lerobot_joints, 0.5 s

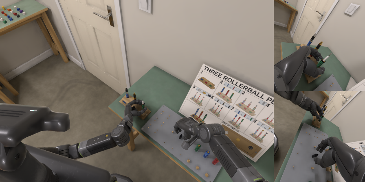R joints 113 83 -126 114 100 -38 -25, 409 -327 51, 0 0 -100, 68 74 0, 25, tips 15 27 124, 23 67 125, 6 67 126, -10 40 66, -21 39 59. L joints 25 -1 -58 98 -48 -69 141, 510 -101 60, 72 -61 -32, -65 -76 0, 30, tips 15 -24 124, 24 -69 125, 6 -70 126, -10 -40 66, -21 -39 60. Torso joints 244. Base. Camera 17 -259 868, 57 21 -79, 29 -96 -5
{"right_j1.pos": 113.5, "right_j2.pos": 82.8, "right_j3.pos": -126.2, "right_j4.pos": 114.2, "right_j5.pos": 100.5, "right_j6.pos": -37.9, "right_j7.pos": -25.4, "right_grip.pos": 26, "right_thumb_x.pos": 14.9, "right_thumb_y.pos": 27.1, "right_thumb_z.pos": 124.1, "right_index_x.pos": 23.5, "right_index_y.pos": 66.9, "right_index_z.pos": 125.2, "right_middle_x.pos": 5.8, "right_middle_y.pos": 67.4, "right_middle_z.pos": 125.7, "right_ring_x.pos": -9.7, "right_ring_y.pos": 40.3, "right_ring_z.pos": 66.3, "right_little_x.pos": -21.5, "right_little_y.pos": 39.4, "right_little_z.pos": 59.3, "left_j1.pos": 25.2, "left_j2.pos": -1.1, "left_j3.pos": -58.3, "left_j4.pos": 97.9, "left_j5.pos": -47.6, "left_j6.pos": -68.6, "left_j7.pos": 141.1, "left_grip.pos": 31, "left_thumb_x.pos": 15.3, "left_thumb_y.pos": -24.1, "left_thumb_z.pos": 124.2, "left_index_x.pos": 24.1, "left_index_y.pos": -68.9, "left_index_z.pos": 125.4, "left_middle_x.pos": 6.4, "left_middle_y.pos": -69.7, "left_middle_z.pos": 125.6, "left_ring_x.pos": -10.1, "left_ring_y.pos": -40.3, "left_ring_z.pos": 65.7, "left_little_x.pos": -21.2, "left_little_y.pos": -39.4, "left_little_z.pos": 59.6, "t1.pos": 243.5, "forward.pos": 0.0, "left.pos": 0.0, "turn_left.pos": 0.0}

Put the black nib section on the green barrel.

{"right_j1.pos": 105.0, "right_j2.pos": 81.7, "right_j3.pos": -122.3, "right_j4.pos": 112.8, "right_j5.pos": 98.8, "right_j6.pos": -33.9, "right_j7.pos": -26.4, "right_grip.pos": 27, "right_thumb_x.pos": 15.0, "right_thumb_y.pos": 26.9, "right_thumb_z.pos": 124.1, "right_index_x.pos": 23.4, "right_index_y.pos": 67.3, "right_index_z.pos": 125.4, "right_middle_x.pos": 5.8, "right_middle_y.pos": 67.3, "right_middle_z.pos": 125.4, "right_ring_x.pos": -9.7, "right_ring_y.pos": 40.3, "right_ring_z.pos": 66.0, "right_little_x.pos": -21.3, "right_little_y.pos": 39.5, "right_little_z.pos": 59.4, "left_j1.pos": 25.3, "left_j2.pos": -1.1, "left_j3.pos": -58.3, "left_j4.pos": 98.0, "left_j5.pos": -47.6, "left_j6.pos": -68.6, "left_j7.pos": 141.1, "left_grip.pos": 31, "left_thumb_x.pos": 14.7, "left_thumb_y.pos": -23.4, "left_thumb_z.pos": 124.0, "left_index_x.pos": 24.7, "left_index_y.pos": -68.5, "left_index_z.pos": 125.3, "left_middle_x.pos": 6.3, "left_middle_y.pos": -69.7, "left_middle_z.pos": 125.5, "left_ring_x.pos": -10.2, "left_ring_y.pos": -40.3, "left_ring_z.pos": 65.6, "left_little_x.pos": -21.3, "left_little_y.pos": -39.4, "left_little_z.pos": 59.3, "t1.pos": 243.2, "forward.pos": -0.1, "left.pos": -0.1, "turn_left.pos": 0.0}
